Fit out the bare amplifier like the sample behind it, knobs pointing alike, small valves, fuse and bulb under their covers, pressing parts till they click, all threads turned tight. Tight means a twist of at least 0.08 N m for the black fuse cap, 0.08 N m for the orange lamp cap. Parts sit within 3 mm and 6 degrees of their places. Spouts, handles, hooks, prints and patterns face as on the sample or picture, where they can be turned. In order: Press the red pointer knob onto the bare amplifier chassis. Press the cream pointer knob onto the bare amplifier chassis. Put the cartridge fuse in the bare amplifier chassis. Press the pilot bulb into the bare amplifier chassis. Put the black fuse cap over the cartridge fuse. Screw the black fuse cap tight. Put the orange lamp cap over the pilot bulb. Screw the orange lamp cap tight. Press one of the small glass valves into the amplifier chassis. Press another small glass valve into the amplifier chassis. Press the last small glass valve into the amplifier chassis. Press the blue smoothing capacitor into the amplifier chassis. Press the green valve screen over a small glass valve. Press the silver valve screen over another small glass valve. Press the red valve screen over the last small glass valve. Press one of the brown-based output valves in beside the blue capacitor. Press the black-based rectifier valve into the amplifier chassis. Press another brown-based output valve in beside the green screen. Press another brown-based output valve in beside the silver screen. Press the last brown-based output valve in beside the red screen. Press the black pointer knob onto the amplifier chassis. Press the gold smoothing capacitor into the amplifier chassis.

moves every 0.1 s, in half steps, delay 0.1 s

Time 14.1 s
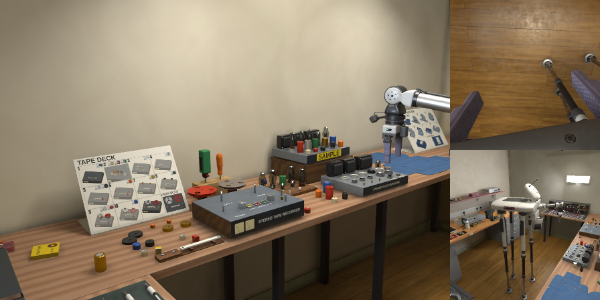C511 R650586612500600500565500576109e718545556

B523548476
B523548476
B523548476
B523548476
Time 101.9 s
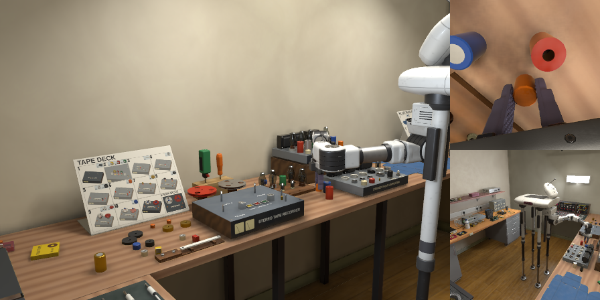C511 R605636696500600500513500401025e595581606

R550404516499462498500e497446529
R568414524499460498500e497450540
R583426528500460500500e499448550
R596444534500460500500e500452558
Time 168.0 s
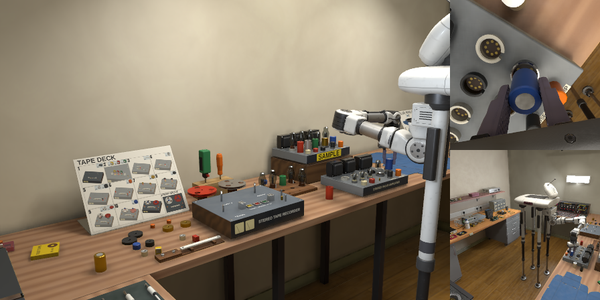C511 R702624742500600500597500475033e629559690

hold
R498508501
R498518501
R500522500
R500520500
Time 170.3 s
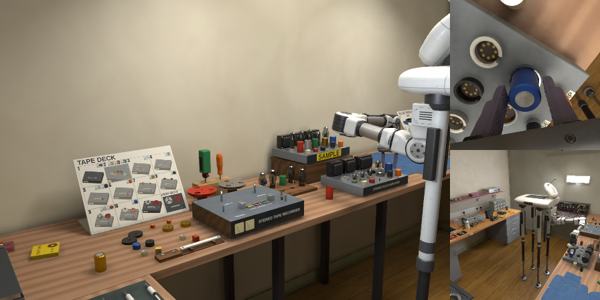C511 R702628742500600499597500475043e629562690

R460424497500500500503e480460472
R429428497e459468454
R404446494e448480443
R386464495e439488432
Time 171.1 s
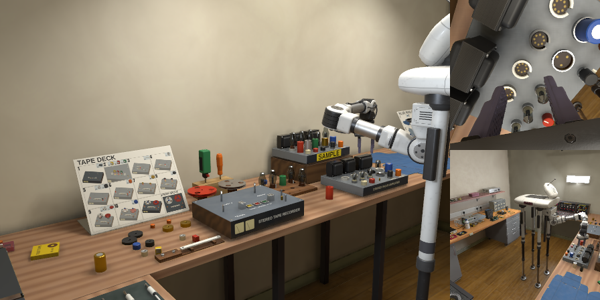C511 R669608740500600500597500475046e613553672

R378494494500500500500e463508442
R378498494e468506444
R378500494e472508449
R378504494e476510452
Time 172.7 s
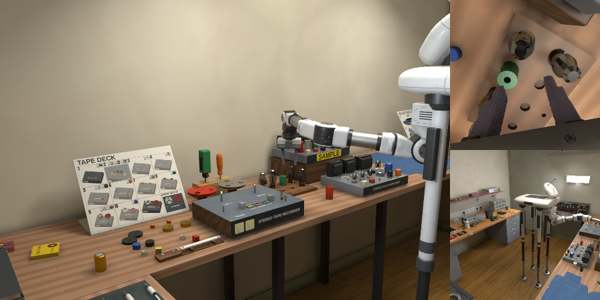C511 R575622736501600500597499475046e599566649

R468550500e501520508
R487532501
hold
hold
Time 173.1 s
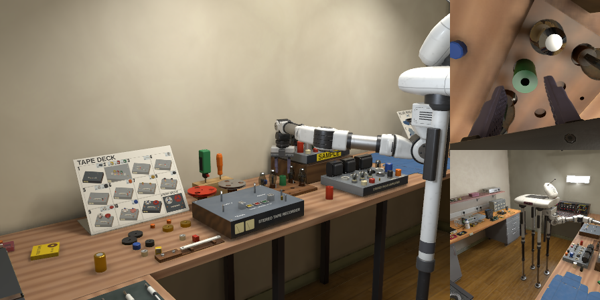C511 R568630736500600500597500475046e599571651

hold
hold
R501514502
R503530501
R503544501
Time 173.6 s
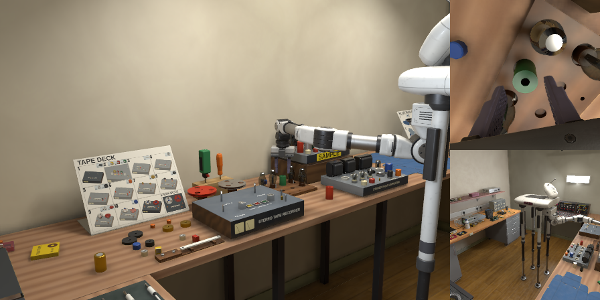C511 R568631736500600500597500475046e599571651

R500546500
R498538501
R500528500
R500514500
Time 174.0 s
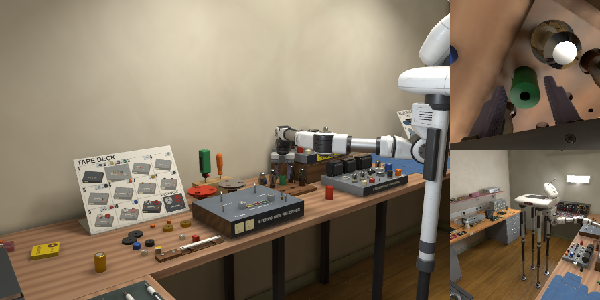C511 R569639736500600500597500475046e599576651

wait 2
R500500500
hold
R500500500500500500460
R500500500500500500460
R500500500500500500460
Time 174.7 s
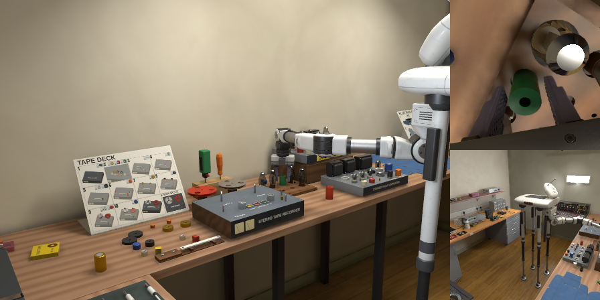C511 R569641736500600500597500475046e599577651

hold
R500500500500500500466
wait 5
R500480500
R500458500
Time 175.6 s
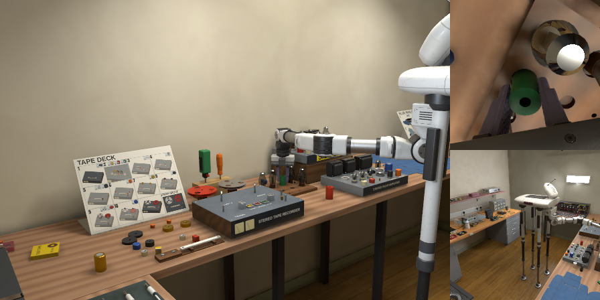C511 R569641736500600500597500475031e599577651

R506428500500498500500e500458500
R516412498500496500500e501448491
R537400495500496500500e499444483
R557404492499496498500e499450481
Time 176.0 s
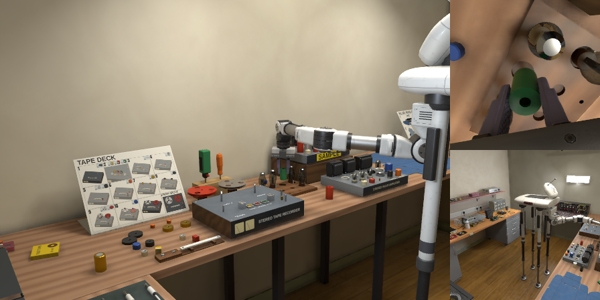C511 R570629736500600500597500476031e599570650

R580418491499496498500e498454475
R597434488499494498500
R607452486
R611464486500496500500
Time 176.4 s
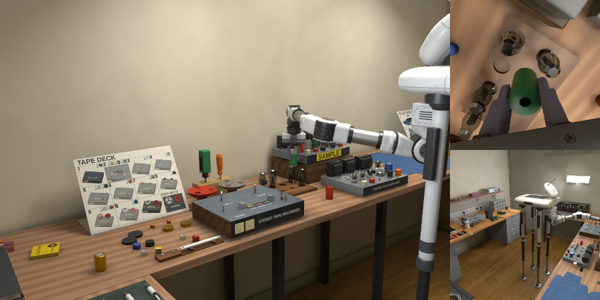C511 R584612734500600500598500480031e598561645

R616478487499494498500e501480487
R619486485499494498500e503478492
R619492485499494498500e504482498
R619498485e504488505
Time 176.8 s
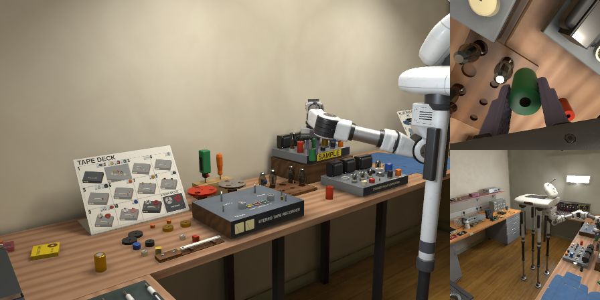C511 R607606731500600500599500483031e599556641

R620504487499496498500e505492513
R620510487499496498500e507490517
R618512488500494500500e509492527
R618514486500494500500e511494532
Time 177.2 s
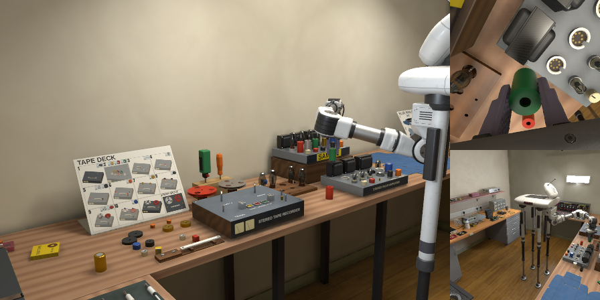C511 R630607728500600500599500486031e600554643

R618518486e514496540
R616520487499496498500e516496543
R609520487499496498500e520494548
R601520488499496498500
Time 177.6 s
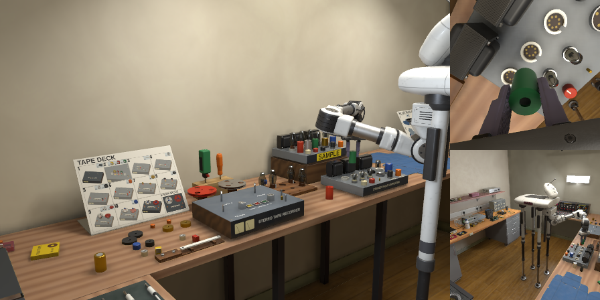C511 R654610725500600500599500489031e602553651

R580518491500496500500
R560514493
R531508496
hold
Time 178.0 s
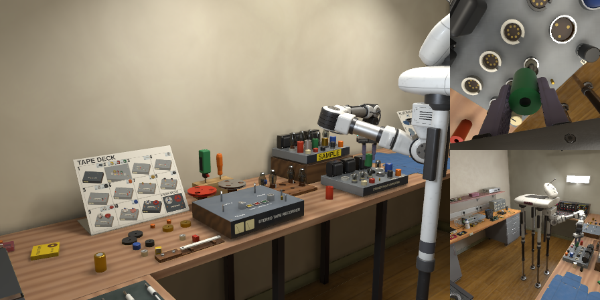C511 R671613723500600500600500492031e607552660

hold
hold
hold
R501514502
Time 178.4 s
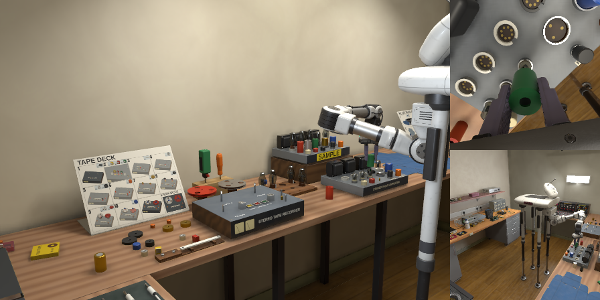C511 R672614723500600500600500492031e607552660

R501528502
R500540500
R500544500e497516503
R500544500e497516503
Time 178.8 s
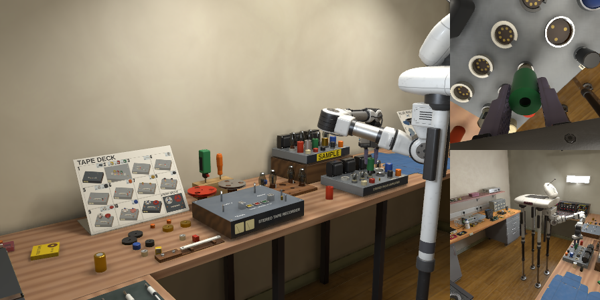C511 R672619723500600500600500492031e606555661

R500540500e497514503
R500530500
R500524500
R500520500
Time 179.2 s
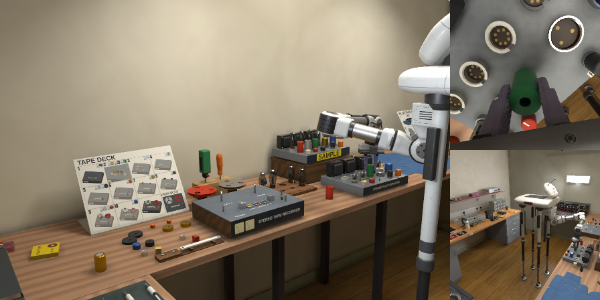C511 R672627723500600500600500492031e606557662

R500520500
R500518500
R500522500
hold
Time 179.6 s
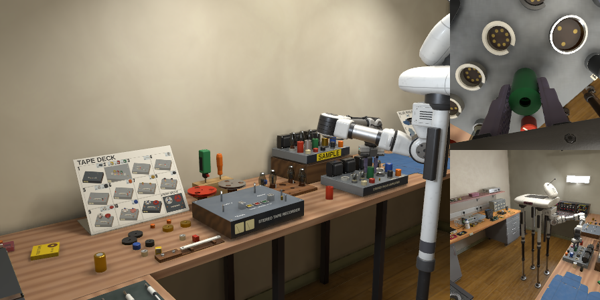C511 R672629723500600500600500492031e606559662

R500522500
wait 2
R500510500
R500500500
R500498500
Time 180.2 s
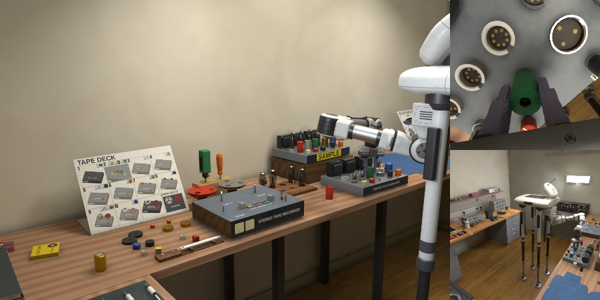C511 R672629723500600500600500492031e606560662

hold
hold
R500496500500500500510
hold
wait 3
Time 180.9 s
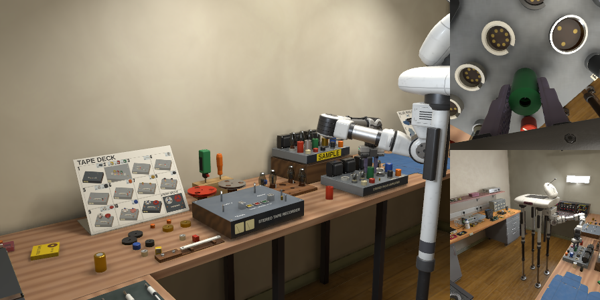C511 R672629723500600500600500492031e606560662

R500500500
hold
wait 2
R500482500
R501460502e506476498
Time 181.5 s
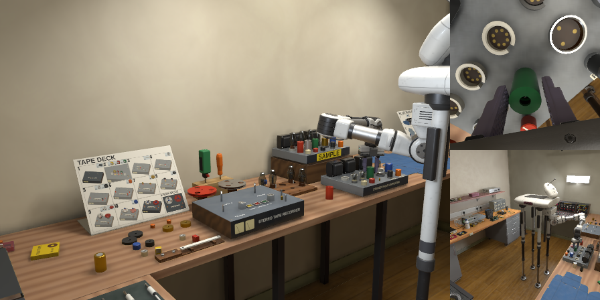C511 R672628723500600500600500492041e606559662

R506434508500508500500e512462502
R517422521500518500504
R541434546500526500500
R561460568500532500500
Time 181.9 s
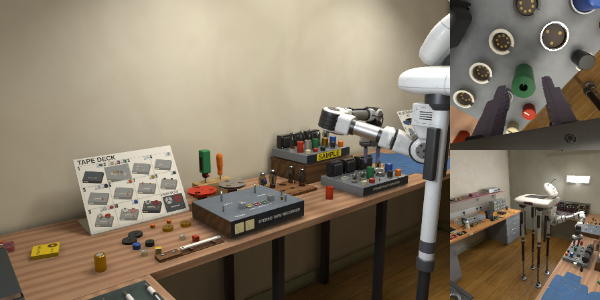C511 R674615725500600500599500485041e608554663

R573490582498534501500e564504592
R575510588500534500500e571514592
R575524586500534500500e575520588
R575534586500534500500e577528581
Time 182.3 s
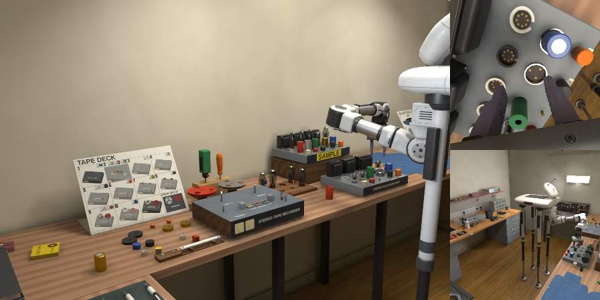C511 R688614742500600500593500462045e620554679

R572540585500534500500e578534574
R570546581502532499500e579536567
R564550575502530499500e578536559
R558552567503528501500e574534549
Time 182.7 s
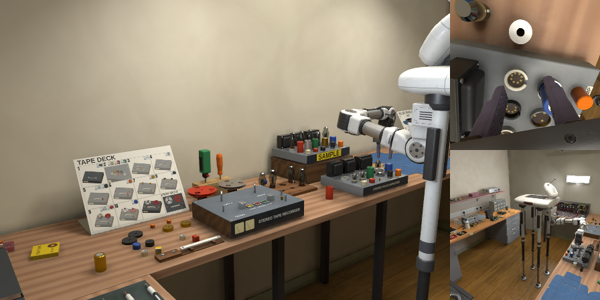C511 R703622758500600499582499442045e635560695

R543548552503524501500e558532536
R529540533502518499500e537526521
R511524517
hold
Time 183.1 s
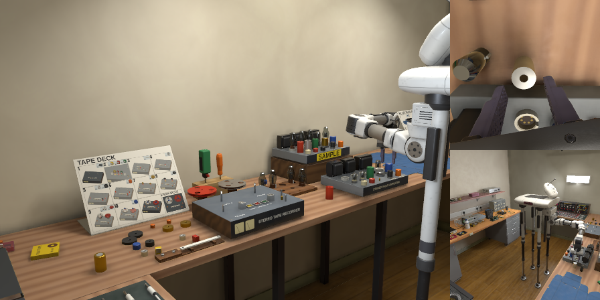C511 R711630767500600499572500430045e648566702

hold
hold
R498514501
R498530501
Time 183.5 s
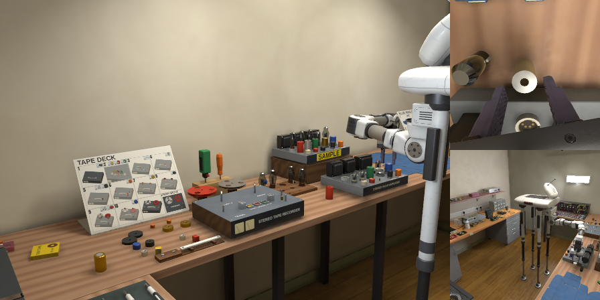C511 R711631767500600500572500430045e648567703

R498544501
R500544500
R500540500
R500528500
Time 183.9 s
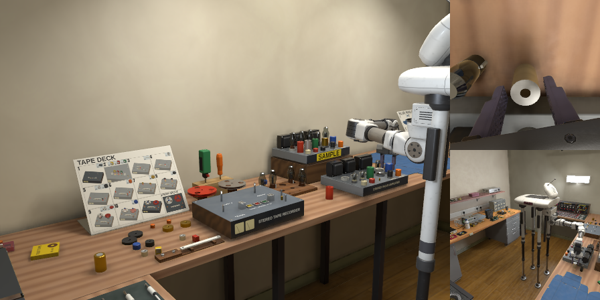C511 R711639767500600499572500430045e648571703

R500516500
hold
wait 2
R500500500500502500460
R500500500500502500460
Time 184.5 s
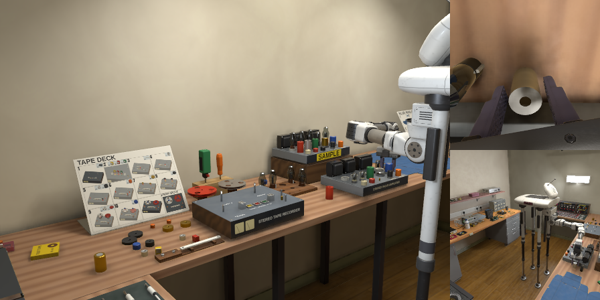C511 R711642767500600500572500430045e648573703

R500500500500500500460
hold
R500500500500500500467
hold
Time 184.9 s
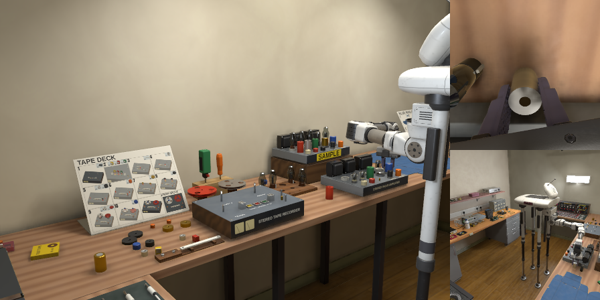C511 R711642767500600500571500430032e648573703

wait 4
R500480500500498500500e503482501
R497456499500494500500e499468498
R497426497500490500500
R492408492500486500500
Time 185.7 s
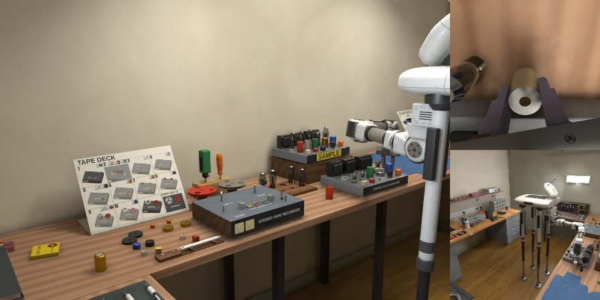C511 R711638767500600500572500431032e648570703

R484394483500484500500e483446485
R474390474500484500500e473440477
R462396460500482500500e458442466
R450410447498482501500e448448457
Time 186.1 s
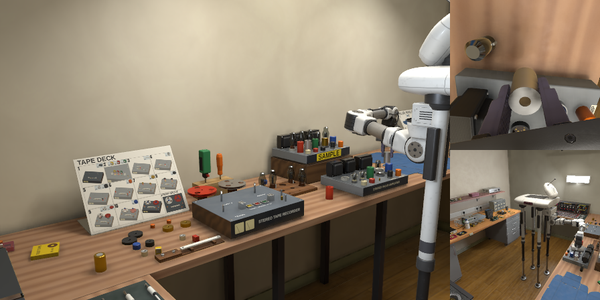C511 R708618764500600500579500439032e644560700

R436430434498482501500e431456444
R428448426497482499500e423466434
R421468418499482498500e417476424
R419486414498482501500e416486418
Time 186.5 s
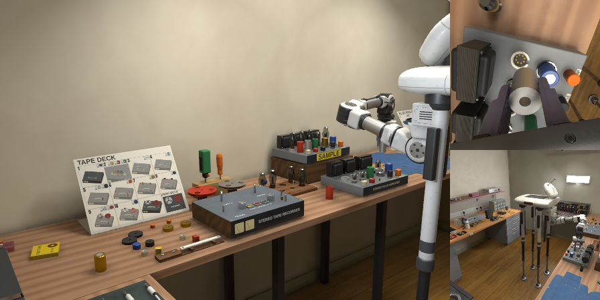C511 R696603752500600500586500449032e632551689

R417502413498482501500e419496414
R417514413498482501500e424502410
R417526415499482498500e428508404
R420534416499484498500e434516402
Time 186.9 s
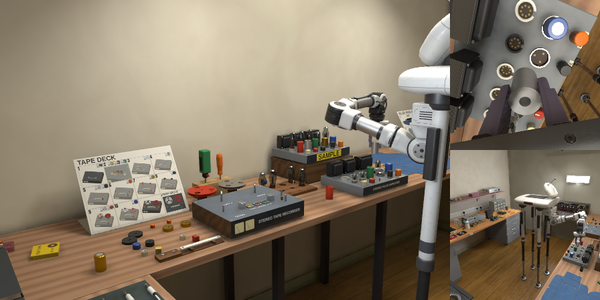C511 R680602735500600500592500461032e615549672

R427540424500484500500e442522407
R435542432498484501500e454520415
R450540447498488501500e468516433
R465532463498492501500
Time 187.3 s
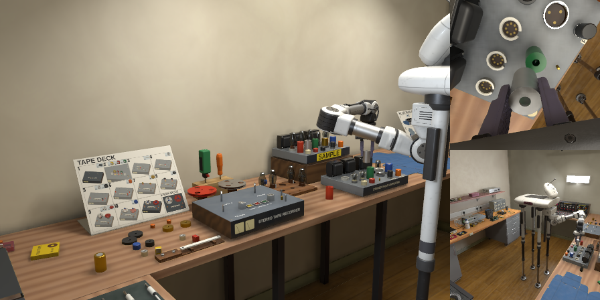C511 R665609720500600500596500471032e603553654

R482520482500496500500
hold
hold
hold
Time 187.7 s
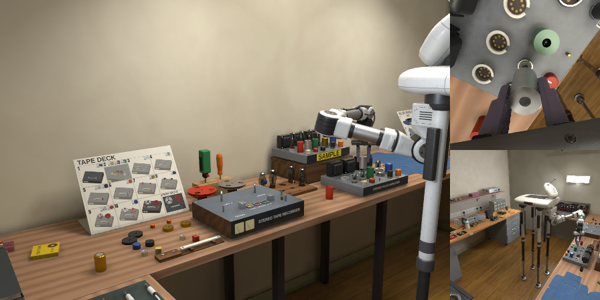C511 R660614715501600500597499475032e600555647

R500500500
R500502500
R502514499
R502528499
R502540499
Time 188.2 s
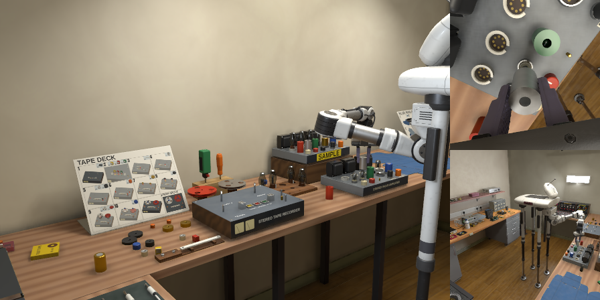C511 R661615715501600500597499475032e600555647

R500544500
R500542500
R500538500e500512504
R500532500
